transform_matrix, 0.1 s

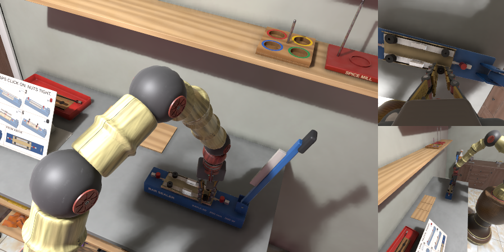R 573 -157 97, 0 0 -100, 35 -94 0, 19. Base. Camera -122 -318 1081, 69 26 -68, 43 -90 9
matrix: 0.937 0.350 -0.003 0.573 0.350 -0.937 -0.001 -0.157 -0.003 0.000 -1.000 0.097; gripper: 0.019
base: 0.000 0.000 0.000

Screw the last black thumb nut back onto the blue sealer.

matrix: 0.978 -0.209 -0.003 0.575 -0.209 -0.978 0.001 -0.157 -0.003 0.000 -1.000 0.098; gripper: 0.009
